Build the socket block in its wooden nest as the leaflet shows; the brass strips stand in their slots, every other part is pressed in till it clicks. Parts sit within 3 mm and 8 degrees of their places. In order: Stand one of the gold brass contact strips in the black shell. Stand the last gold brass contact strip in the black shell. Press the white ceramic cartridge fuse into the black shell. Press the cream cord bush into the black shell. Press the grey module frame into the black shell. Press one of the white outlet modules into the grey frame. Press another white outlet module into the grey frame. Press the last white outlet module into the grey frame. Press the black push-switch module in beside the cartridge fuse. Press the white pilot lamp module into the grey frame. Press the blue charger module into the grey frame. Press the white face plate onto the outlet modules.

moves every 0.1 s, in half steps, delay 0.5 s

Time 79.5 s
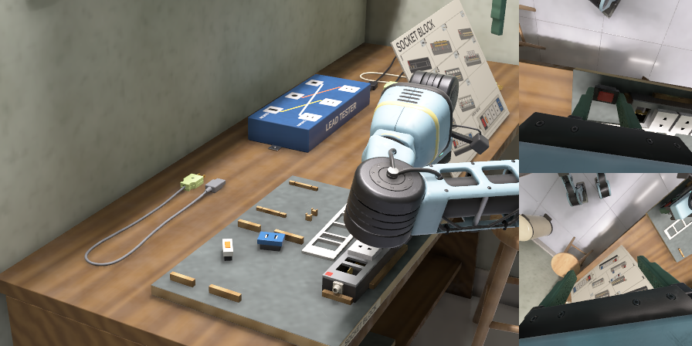C526 R620612629500600499414500449110e685593647 L571677577500600500445500416041e542636508

L442500420500570502500
L438500418498574502500e545530415
Re502494500 L438500418498572502500e548524423
L440502420498570502500
L440502420498572502500
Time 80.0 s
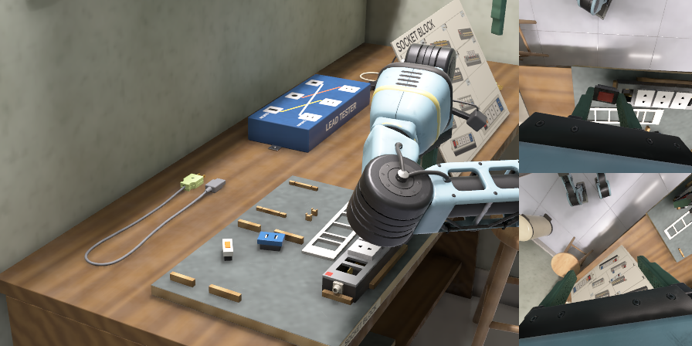C526 R620612629500600499414500449110e685593647 L567667571500600500431500427041e544636502

Re500498498 L440498424500572502500e546510447
L440500422498570502500e548498449
L442500424498568504500e545492457
L454502441500554502500e535492467
L469506463500536502500e525488477
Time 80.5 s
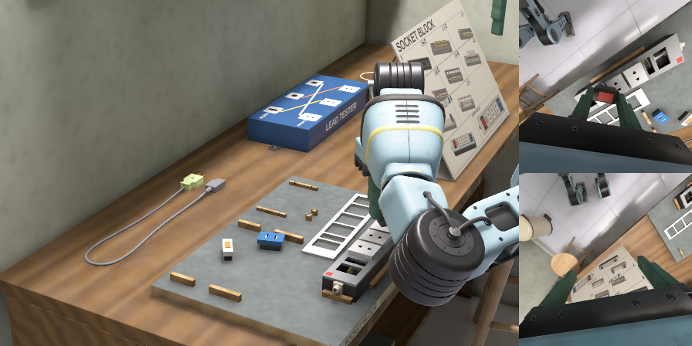C526 R620612629500600499414500449110e686592647 L549667547500600500400501491041e559646477

L483512482498518502500e516492486
L494518494e510494492
L498516500e506502494
hold
hold
